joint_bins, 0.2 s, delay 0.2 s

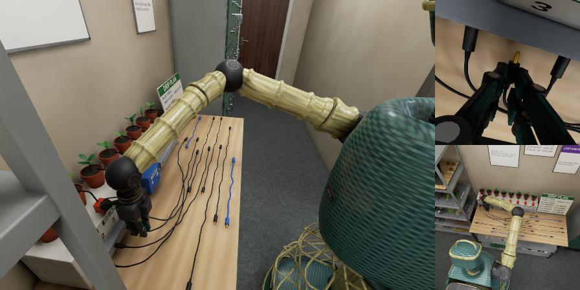R joints 109 6 63 82 -67 -69 64, 779 158 71, 0 0 -100, 5 -100 0, 12. Torso joints 563. Base. Camera 488 494 652, 13 -82 -55, -98 -17 3

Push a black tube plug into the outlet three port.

127 127 128 123 128 127 125 0 128 128 128 128
